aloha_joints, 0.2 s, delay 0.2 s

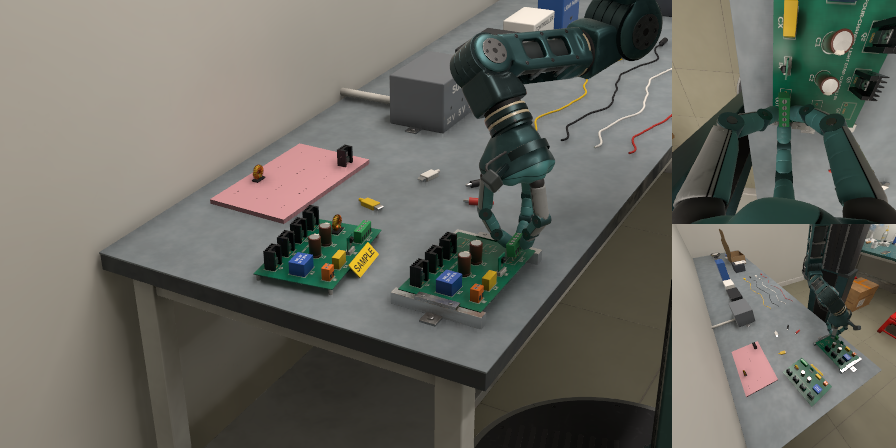R joints -50 -14 112 44 -96 97, 151 214 49, -6 2 -100, 75 -66 -6, 12, tips 0 -14 152, 12 7 154, -13 8 153. Torso joints 780. Base. Camera -13 1522 763, 27 -84 -47, -96 -29 -4
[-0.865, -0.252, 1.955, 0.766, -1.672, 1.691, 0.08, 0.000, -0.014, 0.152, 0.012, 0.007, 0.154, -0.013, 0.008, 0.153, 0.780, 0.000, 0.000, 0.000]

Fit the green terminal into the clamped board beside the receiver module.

[-0.957, -0.293, 2.002, 0.672, -1.559, 1.764, 0.00, 0.000, -0.008, 0.149, 0.005, 0.003, 0.150, -0.012, 0.008, 0.152, 0.780, 0.000, 0.000, 0.000]
